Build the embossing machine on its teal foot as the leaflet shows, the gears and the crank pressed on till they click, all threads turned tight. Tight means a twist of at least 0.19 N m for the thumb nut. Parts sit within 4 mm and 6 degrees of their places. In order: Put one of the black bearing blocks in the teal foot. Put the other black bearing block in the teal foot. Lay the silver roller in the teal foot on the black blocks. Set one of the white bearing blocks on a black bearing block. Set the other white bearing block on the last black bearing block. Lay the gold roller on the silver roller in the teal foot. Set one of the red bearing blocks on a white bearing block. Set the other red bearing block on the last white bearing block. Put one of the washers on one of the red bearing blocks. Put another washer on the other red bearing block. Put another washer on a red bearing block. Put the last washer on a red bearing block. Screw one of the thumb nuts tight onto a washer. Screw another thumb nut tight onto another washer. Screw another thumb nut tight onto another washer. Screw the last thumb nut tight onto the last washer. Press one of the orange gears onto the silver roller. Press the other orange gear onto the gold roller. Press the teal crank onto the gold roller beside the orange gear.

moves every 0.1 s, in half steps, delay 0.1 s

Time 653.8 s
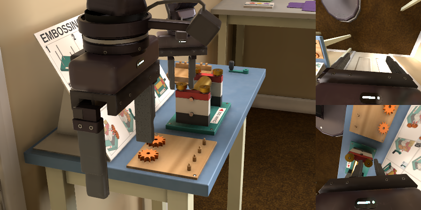C523 R512597501500600500400500495033e576494523 L490564357500600500465500406110e553474320

hold
hold
R503500500500508500500
R503500500500542500492
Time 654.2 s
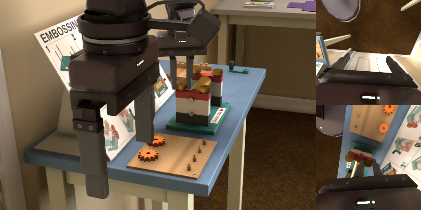C523 R511597501500600500400500495023e576494523 L490564357500600500465500406110e553474320

R503500500498580501500
R503500500498596501500
R503500500500598500500
R501500502500598500500
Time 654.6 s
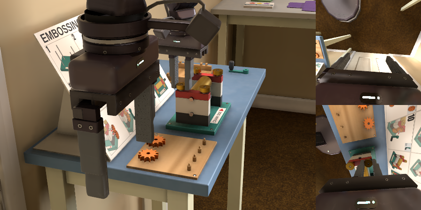C523 R512597501500600500415500552023e577498525 L490564357500600500465500406110e553474320

R501500502500598500500
R501500502500598500500
R501500502498600501500e496512498
R501500502500600500500e497502497
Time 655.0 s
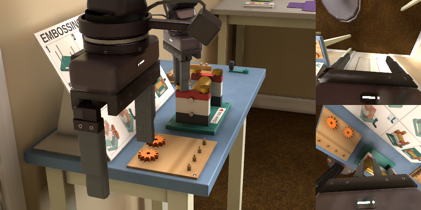C523 R512597501500600500474500596023e577504526 L490564357500600500465500406110e553474320

R501500502500598500500
R501500502500598500500e497502497
R501500502500598500500e495498494
R501500502500598500500e496498495
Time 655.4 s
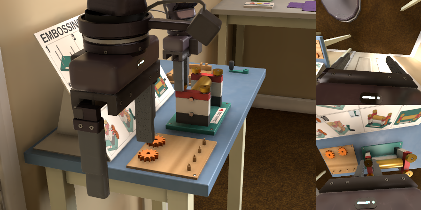C523 R512597501500600500547500588023e577504526 L490564357500600500465500406110e553475320

R501500502501598502500e496500495
R501500502500598500500e495500494
R503500503500600500500e497500497
R503500503500600500500e496500495
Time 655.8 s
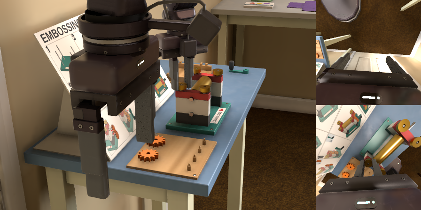C523 R512597501500600500595500532023e577504526 L490564357500600500465500406110e553475320

R503500503500594500500
R503500503500572500500
R503500503500546500500e495498494
R503500503500522500500
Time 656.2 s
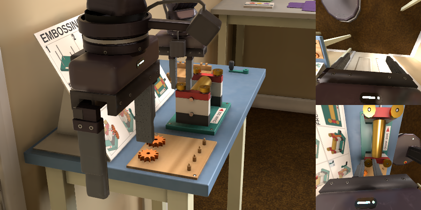C523 R511597501500600500596500471023e577505527 L490564357500600500465500406110e553475320

hold
hold
hold
R503500503500530500500
R503500503500558500500e495498494
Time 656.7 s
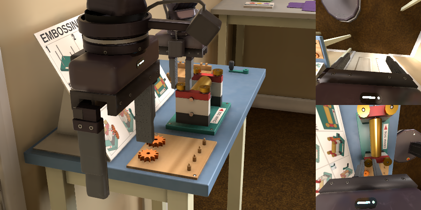C523 R511597501500600500594500466023e577504527 L490564357500600500465500406110e553475320

R503500503500556500500
R503500503502542499500
R501500502502524499500
hold
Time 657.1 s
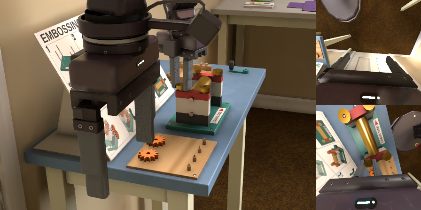C523 R511597501500600500576499435023e577504527 L490564357500600500465500406110e553475320

hold
R501500502501504502510
hold
hold
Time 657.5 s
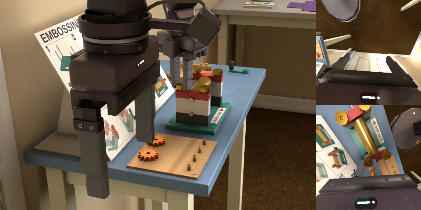C523 R511597501501600500574500432023e577504526 L490564357500600500465500406110e553475320

hold
R504498499
hold
hold
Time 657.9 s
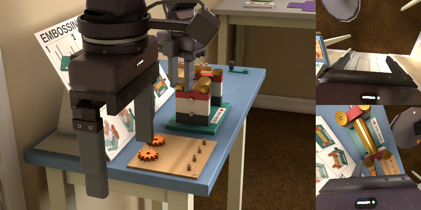C523 R511597501500600501573500432033e577504526 L490564357500600500465500406110e553475320

hold
hold
R503480503e500478494
R503460500500496500521e498464489
R497454487508478503500e493460480
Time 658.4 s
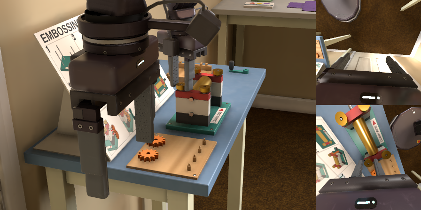C523 R511596501500600500573500431033e577502526 L490564357500600500465500406110e553475320

R492466475518456508500e485464471
R487492464526438512500e477474462
R483518456532428512500
R482528455535426512500
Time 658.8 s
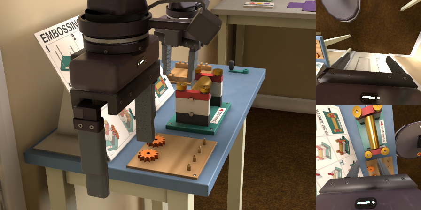C523 R509589496493599512590511457054e575494521 L490564357500600500465500406110e553474320

R479528455533424513500
R480526453532424512500
R482526452532424512500
R479526449532422515500e479514467
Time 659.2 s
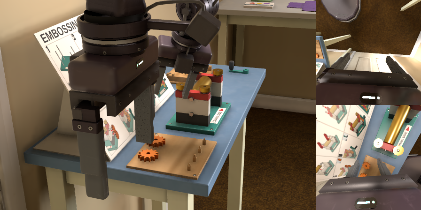C523 R504596485473592527596523518054e569493511 L490564357500600500465500406110e553474320

R478526448532424515500e481520472
R481528448532424512500e484530485
R481528445532424512500e491544505
R482526446530424513500e495544512
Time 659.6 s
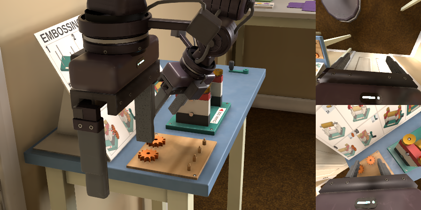C523 R499602473448582525565519573054e565497505 L490564357500600500465500406110e553474320

R484524448530428513500e500540516
R487518458525442510500e502542520
R493512471517460507500e503532519
R497504487507480505500e501516510
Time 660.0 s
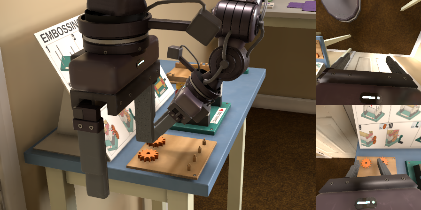C523 R495608462432572511518503598054e564506508 L490564357500600500465500406110e553475320

Re501506504
hold
R503500500500500500500
hold
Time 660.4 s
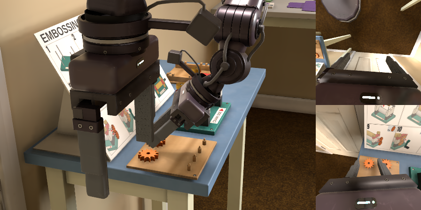C523 R494608460430571507509500600054e565508510 L490564357500600500465500406110e553474320

R501500502
R497510503e501520504
R494522502e499538508
R490532504e497538500
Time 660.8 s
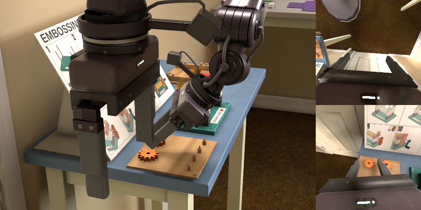C523 R494610460430571507509500600054e565509510 L490564357500600500465500406110e553474320

R489534502
R493528501
R496520501e498524501
R498510501
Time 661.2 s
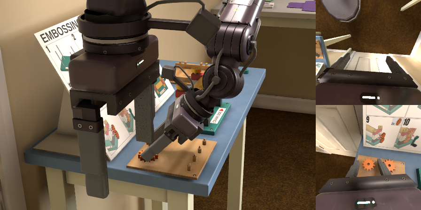C523 R491617460430571507510500600054e564516510 L490564357500600500465500406110e553475320

hold
hold
R503498500500500500476
hold
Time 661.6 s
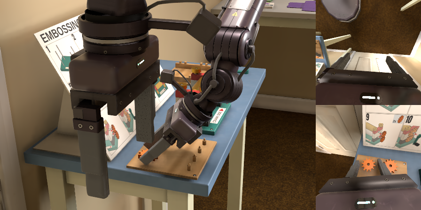C523 R490618460430571507510500600054e565518510 L490564357500600500465500406110e553474320

hold
hold
hold
hold
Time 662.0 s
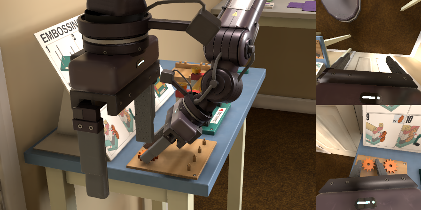C523 R490618460430571507510500600040e565518510 L490564357500600500465500406110e553474320

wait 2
R504482502
R504462502
R501438502
R501418502
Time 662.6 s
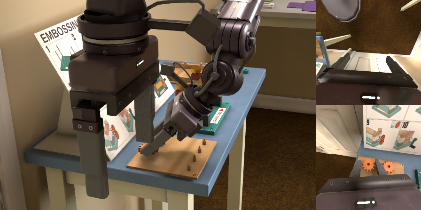C523 R491613461430571507509500600040e565516511 L490564357500600500465500406110e553474320

R505404506496502498500
R512398516490508495500e524448530
R522408540482518489500e536450541
R533424559473528481500
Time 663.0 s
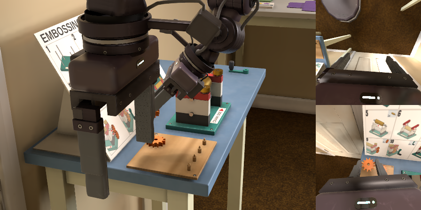C523 R492592463432573506514505599040e570506518 L490564357500600500465500406110e553474320

R543450576462536475500
R549476590454542472500
R555496596451546468500
R555504596450546467500
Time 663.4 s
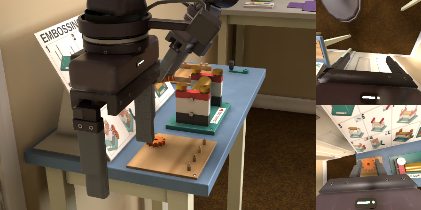C523 R502583480448585499544528585040e584502532 L490564357500600500465500406110e553475320

R553506594451546468500e575518549
R554506591451546468500e573514540
R552504590451546468500
R552502590451546468500
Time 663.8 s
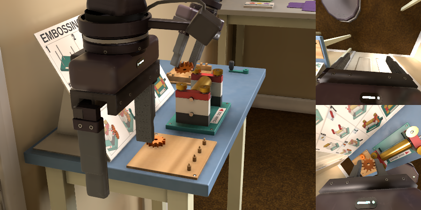C523 R513584501466592480577539550040e602506544 L490564357500600500465500406110e553475320

R551502591451546468500
R549502590451544468500
R549502590451544468500
R548506588452544470500
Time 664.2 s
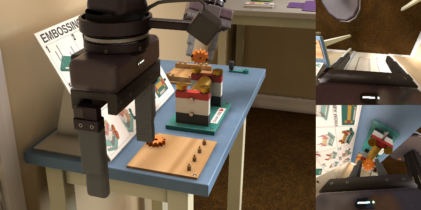C523 R524585521477586455596528505040e614510549 L490564357500600500465500406110e553475320

R543526582456542472500
R538546570462538475500
R528564550471526483500
R515572529484514490500
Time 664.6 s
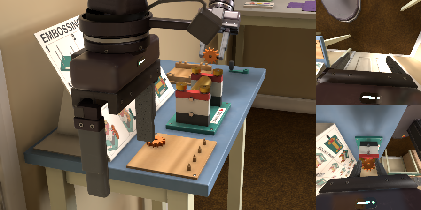C523 R533592539476573436595504470040e616516549 L490564357500600500465500406110e553475320

R506560510493506495500
R503540500
R503520497
hold
